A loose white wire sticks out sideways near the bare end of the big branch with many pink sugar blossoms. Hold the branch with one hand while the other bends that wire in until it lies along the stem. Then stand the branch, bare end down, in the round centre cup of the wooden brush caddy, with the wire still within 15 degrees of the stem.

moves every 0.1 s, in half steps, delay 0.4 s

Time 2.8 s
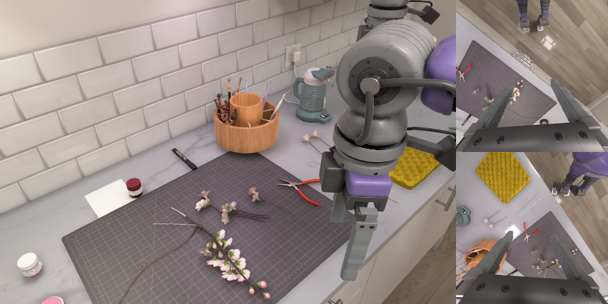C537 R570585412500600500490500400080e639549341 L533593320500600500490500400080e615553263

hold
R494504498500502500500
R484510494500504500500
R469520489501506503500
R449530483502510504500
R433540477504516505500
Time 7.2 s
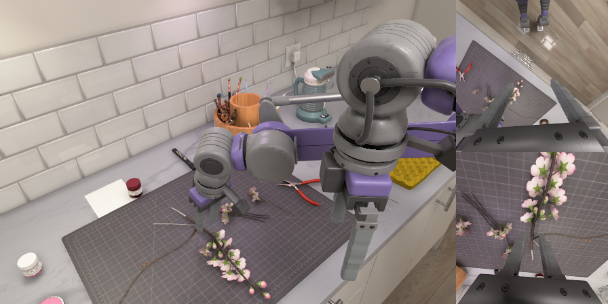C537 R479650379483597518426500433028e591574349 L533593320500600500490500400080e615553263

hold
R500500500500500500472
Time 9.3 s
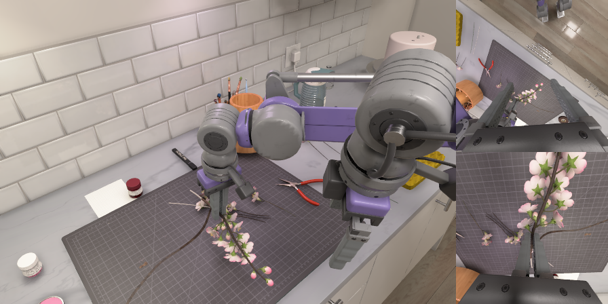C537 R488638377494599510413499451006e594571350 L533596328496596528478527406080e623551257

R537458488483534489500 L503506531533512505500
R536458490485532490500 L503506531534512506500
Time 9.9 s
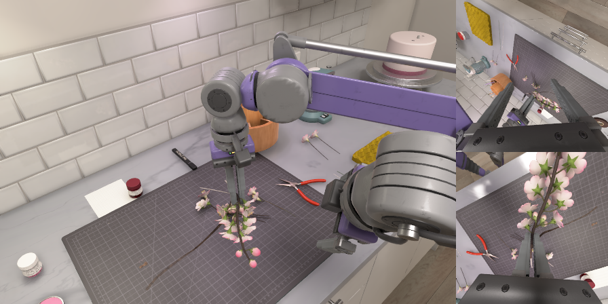C537 R500624374507599492401505485006e595570352 L534598338497579562463557426080e629549253

R534456489483532489500 L504504529533514505500
R535456487483532489500 L504504529534514506500
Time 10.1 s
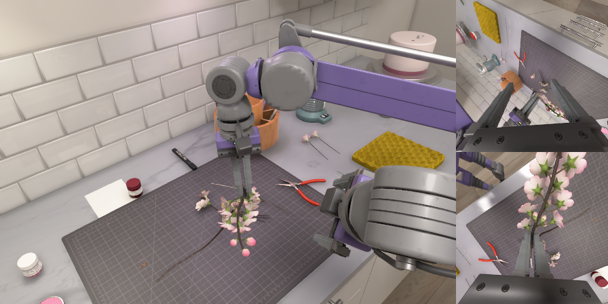C537 R503620373509599486400508497006e596569353 L535599342498570571458564436080e630549252

R532458488484532487500 L505504528534512506500
R531456487484532487500 L505504528533512505500
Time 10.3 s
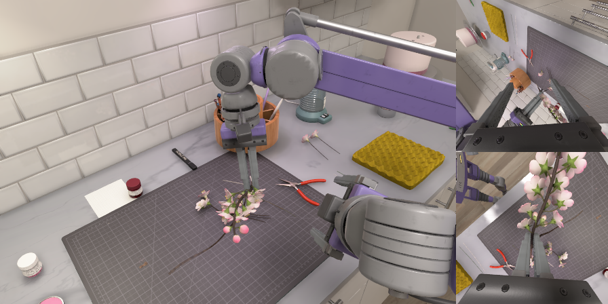C537 R507615371511597479401513508006e597568354 L535599345500560580454571446080e629549252

R532456488483534489500 L505504528533514505500
R531458490485534490500 L505504528534514506500
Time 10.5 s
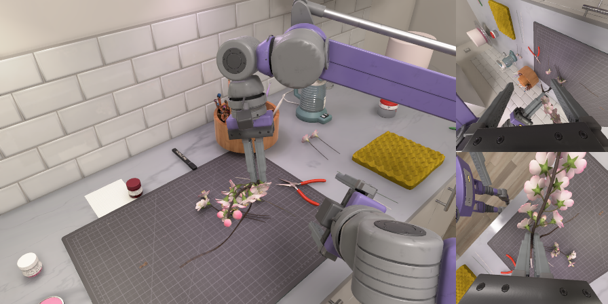C537 R511611370512595472403518519006e599567354 L536600348503550586450576458080e628550253

R531456490485532490500 L505504525534514506500
R529456488483532489500 L505504525533512505500
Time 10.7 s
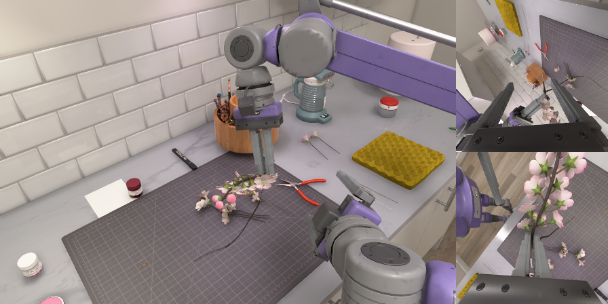C537 R514606369512593465407523529006e601566355 L536600351506539592446579470080e625550254

R529456488483532489500 L505504525533512505500
R531456490483532489500 L508504524534514506500
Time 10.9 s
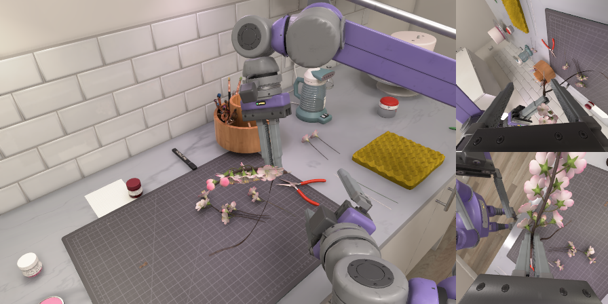C537 R517601367511590458412529539006e603564355 L537601354510528596443581482080e621551256

R528460490485530490500 L508504524533514508500
R523466491488524492500 L506504523533514508500
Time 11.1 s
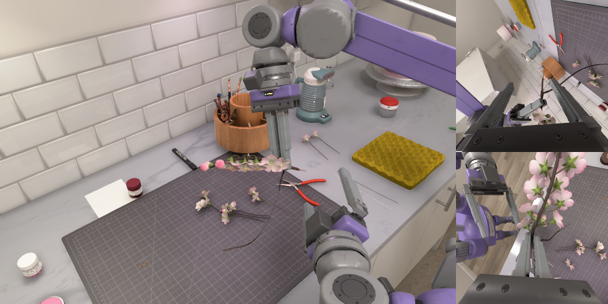C537 R521597366509587452419534547006e607562355 L537601357514516598441580496080e616553258

R516476494492518494500 L504504522533512505500
R509484497493512496500 L506506521533512505500
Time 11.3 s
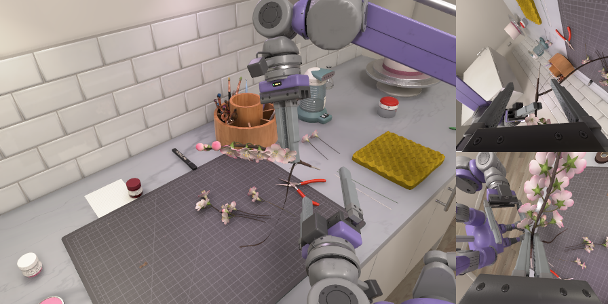C537 R524592365507584446427541554006e610560355 L538602360518504598439579508080e611555261

L507506519530512506500
L504504515526510505500
